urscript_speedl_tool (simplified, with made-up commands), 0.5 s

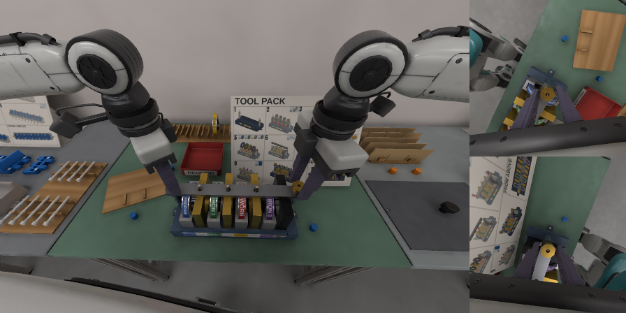R 154 317 209, 0 100 0, 13 0 -99, 40. L -154 317 217, 0 100 0, -59 0 81, 40. Base. Head 10 46. Camera 477, 0 72 70, 100 0 0

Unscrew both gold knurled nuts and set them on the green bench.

right: speedl(in_tool([0.000, 0.000, 0.000, 0.00, 0.00, -0.01]), a=5)
right: rq_move(255)
left: speedl(in_tool([0.000, 0.000, 0.000, 0.00, 0.00, -0.01]), a=5)
left: rq_move(255)
set_base([0.000, 0.000, 0.000])
set_head([0.00, 0.00])
